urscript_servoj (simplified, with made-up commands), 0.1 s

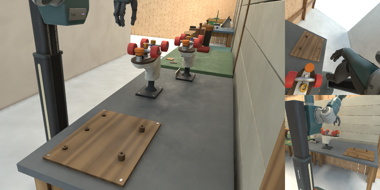R joints 138 11 -131 106 130 -95 173, 420 -74 1120, 2 1 -100, -31 -95 -1, 51, tips 14 14 124, 23 80 126, 6 80 125, -10 40 66, -22 39 60. Torso joints 727. Base. Camera 815 -921 1199, -32 86 -40, 93 36 5
servoj([2.4086, 0.1974, -2.2812, 1.8477, 2.2648, -1.6593, 3.0223])
rq_move(121)
set_thumb([0.014, 0.014, 0.124])
set_index([0.023, 0.080, 0.126])
set_middle([0.006, 0.080, 0.125])
set_ring([-0.010, 0.040, 0.066])
set_little([-0.022, 0.039, 0.060])
set_torso([0.727])
set_base([0.000, 0.000, 0.0000])

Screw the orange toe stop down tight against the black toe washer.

servoj([2.4488, 0.1950, -2.2859, 1.8728, 2.3007, -1.6566, 3.0168])
set_index([0.023, 0.079, 0.126])
set_middle([0.006, 0.079, 0.125])
set_little([-0.021, 0.039, 0.060])
